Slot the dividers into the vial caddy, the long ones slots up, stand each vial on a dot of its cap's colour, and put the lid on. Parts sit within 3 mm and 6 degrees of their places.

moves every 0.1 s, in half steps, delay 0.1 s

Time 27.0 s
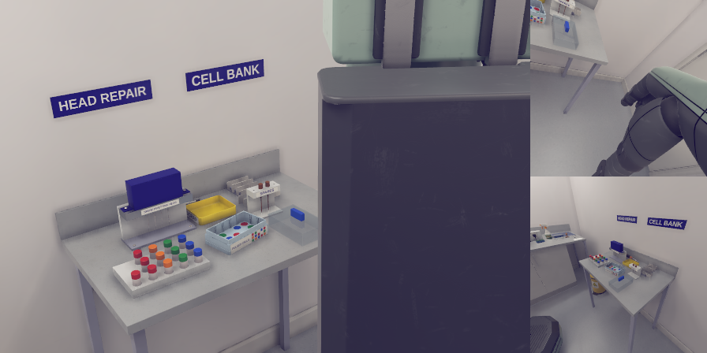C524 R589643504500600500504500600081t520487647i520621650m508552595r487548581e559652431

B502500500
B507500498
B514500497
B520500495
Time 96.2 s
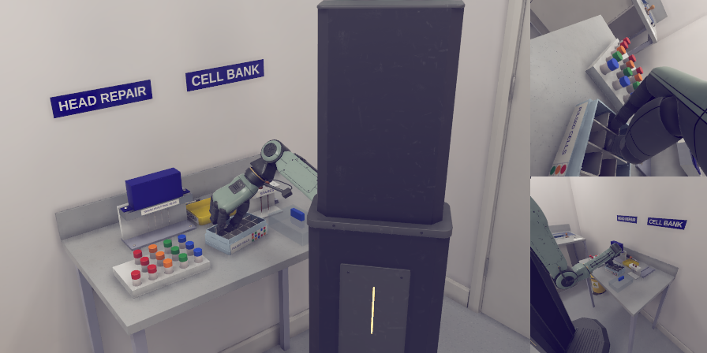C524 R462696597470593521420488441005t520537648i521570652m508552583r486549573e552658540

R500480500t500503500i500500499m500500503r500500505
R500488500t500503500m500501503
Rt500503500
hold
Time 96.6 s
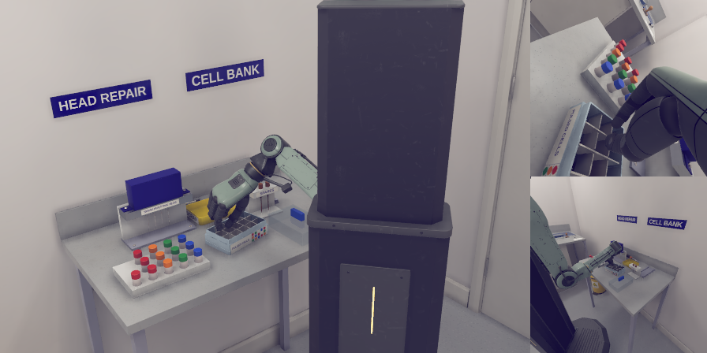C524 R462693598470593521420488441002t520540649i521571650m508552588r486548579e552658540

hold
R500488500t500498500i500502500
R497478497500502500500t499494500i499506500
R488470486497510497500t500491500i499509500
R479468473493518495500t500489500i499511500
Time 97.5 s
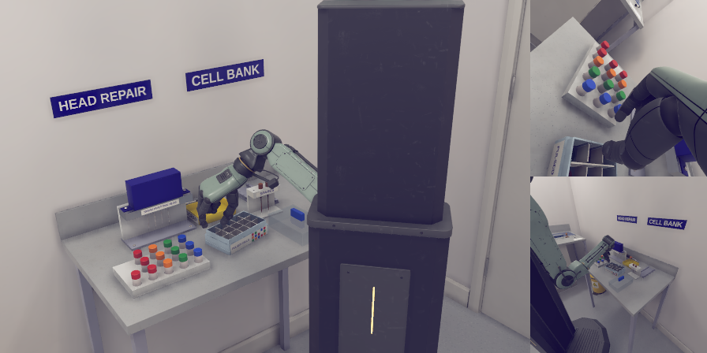C524 R455686588481596518408489462023t519527649i520586650m508553589r486548580e552659537

R451500437482542492500
R451500437482542492500
R452500436484542490500
R457500442485540492500
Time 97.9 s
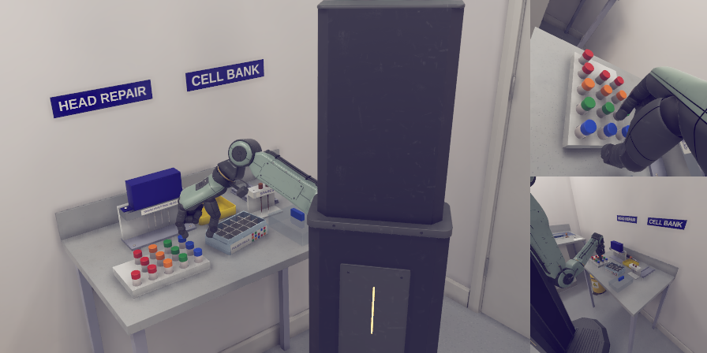C524 R445686573493599509400494494027t519524649i520588650m508553589r486548580e550658535

R465500454486532493500
R477506470489520496500
R490512488
R497514497498502501500
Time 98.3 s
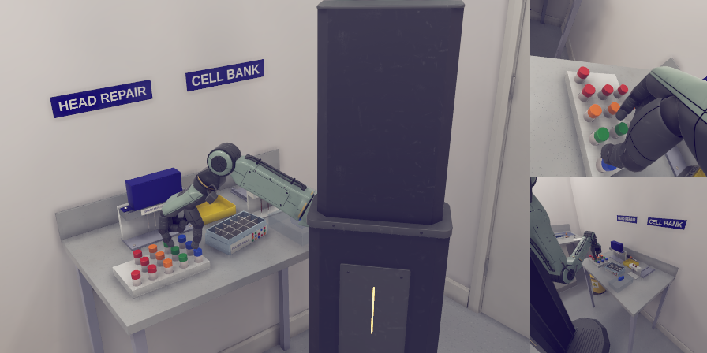C524 R437687563500600501402500519028t519524649i520588650m508553589r486548580e545658535

hold
R502500499500500500500
hold
hold
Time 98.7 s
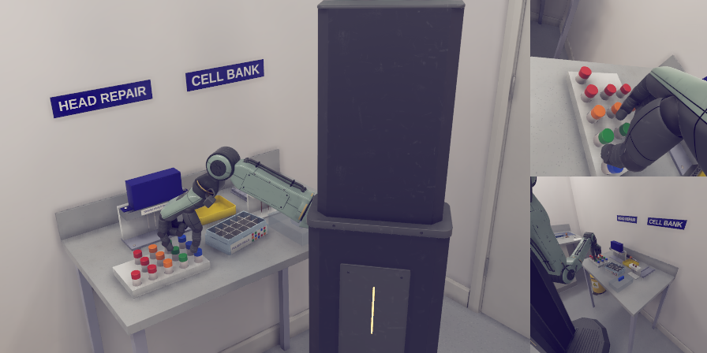C524 R437689562500600500402500520028t519524649i520588650m508553589r486548580e545658535

R500516503t500504500i500496500
R501532502t500507500i500493500
R500532500t500510500i501490500
R500522500t500511500i501489500
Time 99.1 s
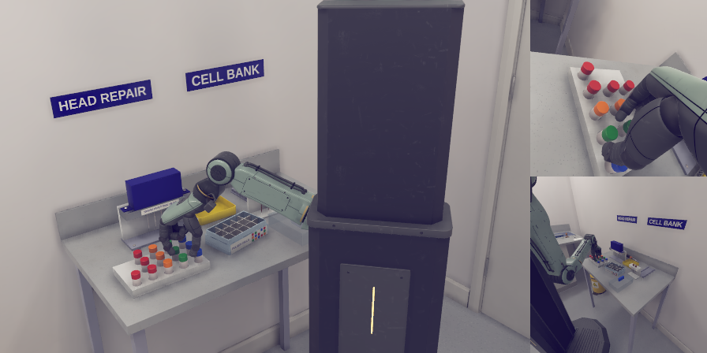C524 R437693562500600500402500520021t519529649i520584650m508553589r486548580e546658535

R502512499t500509500i501494500
Rt500503500i501494500
Rt500499500i500497500
Rt501502499i501493498m500500499r500500499
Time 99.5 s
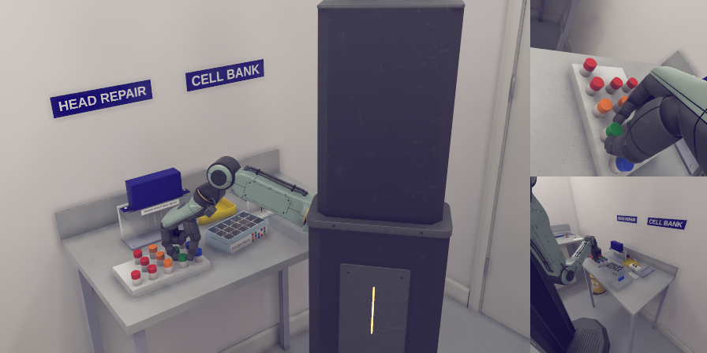C524 R437695562500600500402500520009t519536649i521576651m508553589r486548580e547658535

Rt501508497i501491497m500500496r500500496
Rt501510497i501491497
R500490500t501511497m500500496r500500496
R501478502m500500496r500500497
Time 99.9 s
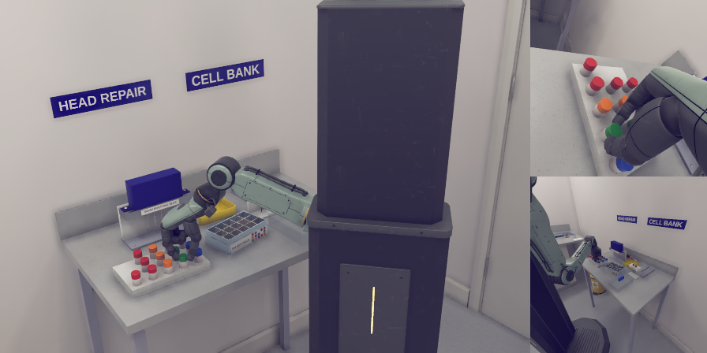C524 R437695562500600500402500520008t520536648i521573650m508553586r486548576e547658535

R498458501i501491498m500500496r500500497
R500440500m500500496r500501497
R504434505
R509440513m500500496r500501497
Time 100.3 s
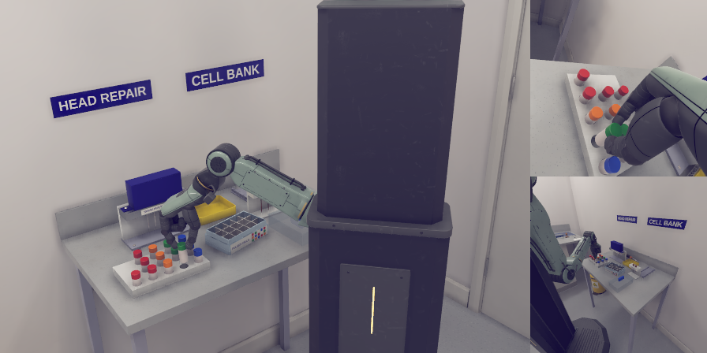C524 R437685562500600500402500520008t520536648i521574650m508553581r486549572e545658535

R526460533
R543480556m500500497r500501497
R561494577m500501497
R573500590
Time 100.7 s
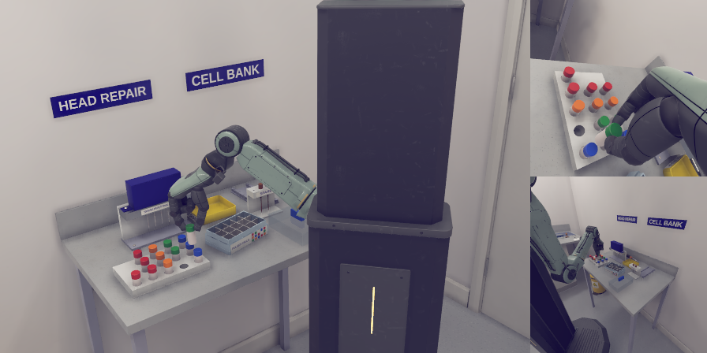C524 R444677572500600500402500520008t520536648i521574650m508553577r486550569e544658537

R577500598r500501499
R578500599
R577500598
R577500598
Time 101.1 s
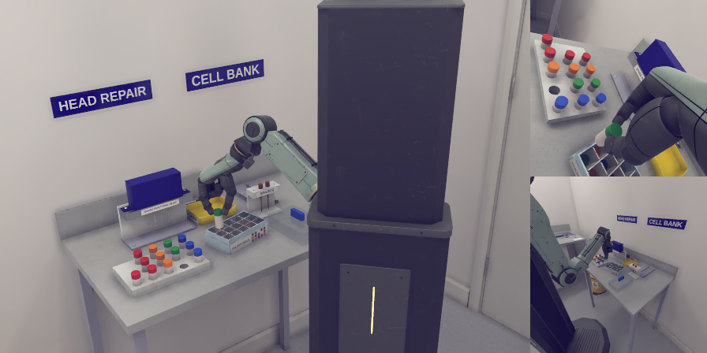C524 R462677593499600499402499520009t520536648i521574650m508554575r486551568e549658539

R574500595
R569500589
R553500568
R534500545
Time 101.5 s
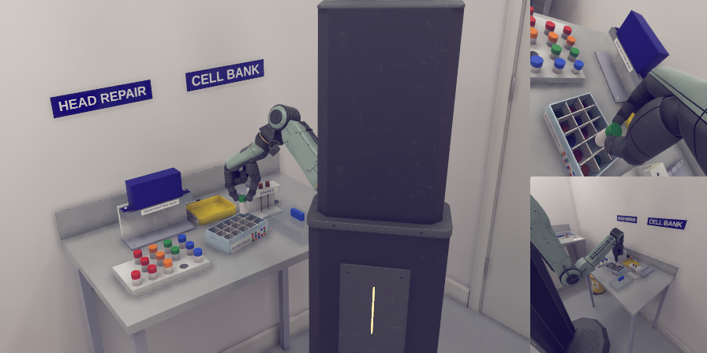C524 R477677613499600499402499520009t520536648i521574650m508554575r486551568e549657546

R517502522
R505502509
hold
hold
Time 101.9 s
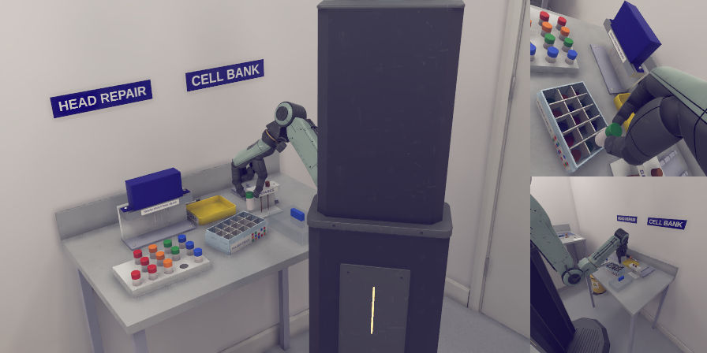C524 R481677617500600500402500520009t520536648i521574650m508554575r486551568e549657549

hold
R501508502501500504500
R504520502499500508500
R504532502
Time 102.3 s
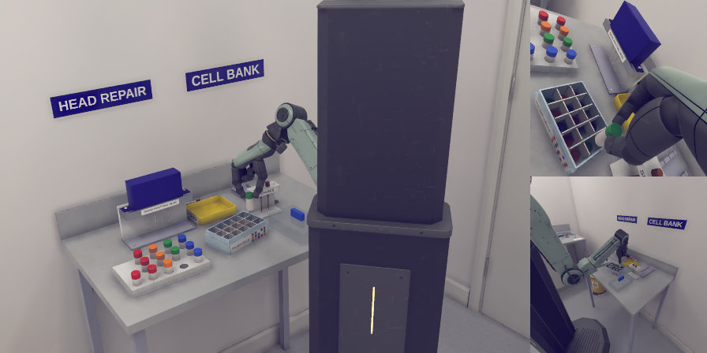C524 R481679618498600500402498520009t520536648i521574650m508554575r486551568e549657548

R503540500500500503500
R500544500
R499542498
R499534498
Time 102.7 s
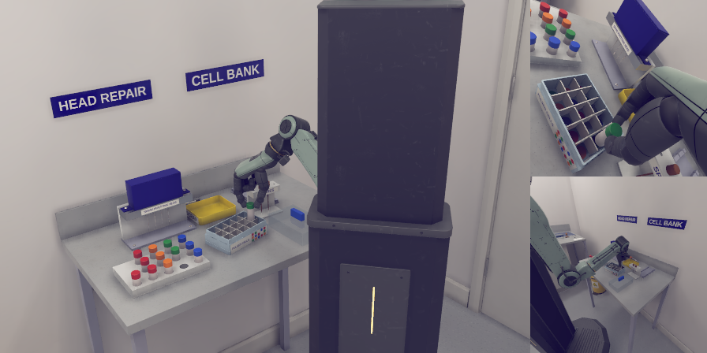C524 R481687618496600499402496520009t520536648i521574650m508554575r486551568e551658545

R502526499
R500516500
R500510500
hold
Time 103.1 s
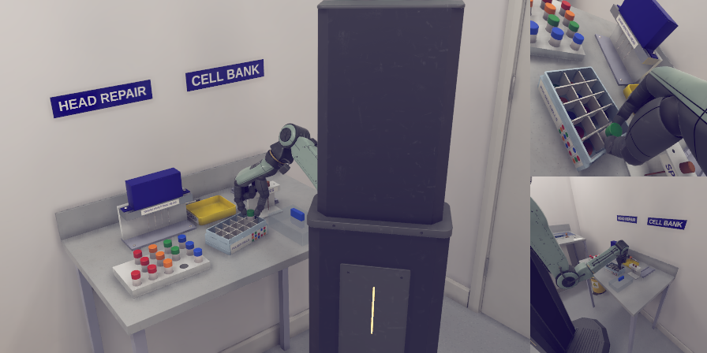C524 R481693618496600499402496520008t520536648i521574650m508554575r486551568e552658543

hold
R500500500500502500500t501507499i501493498
R500500500500504500500t500502499i500498499
Rt500499500i500501500
hold
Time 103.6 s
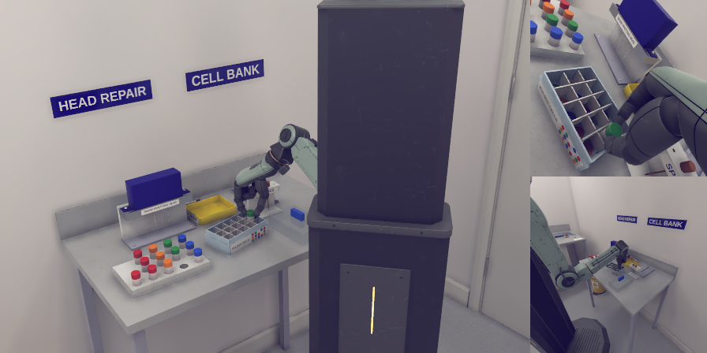C524 R481693618496600500402496521009t520536648i521574650m508554575r486551568e553658543

Rt500499500i500501500
Rt500499500
Rt500497500i499503500
Rt500493500i499508500m500498503r500499503
Rt500490501i499511500m500499505r500498507
Rt500490500i499510499m500499510r500497508
